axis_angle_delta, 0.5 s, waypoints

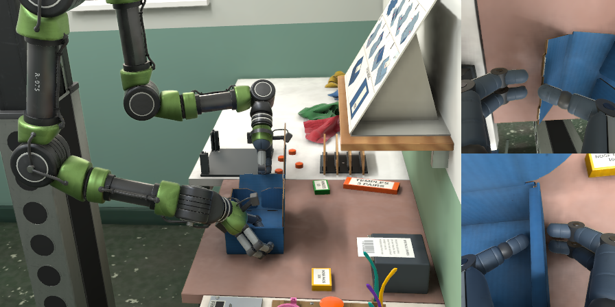R 456 -116 19, 70 8 -71, 7 -100 -4, 22, tips 0 -20 129, 12 19 130, -12 19 130. L 410 214 42, 2 -15 -99, 3 -99 15, 11, tips 0 9 120, 12 -20 131, -12 -20 131. Base. Camera 598 -1332 776, -16 91 -39, 99 15 -7

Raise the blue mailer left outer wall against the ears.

right position: 0.1 -0.1 -0.6; rotation: 0.12 -0.99 0.04 1.2; gripper: 2.2; thumb: 0.0 0.0 -0.1; index: 0.0 0.0 0.0; middle: 0.0 0.0 0.0
left position: -0.3 -1.1 -1.6; rotation: 0.51 0.85 -0.11 1.0; gripper: 2.6; thumb: 0.0 1.3 1.0; index: 0.0 0.0 0.0; middle: 0.0 0.0 0.0
base: 0.0 0.0 -0.1
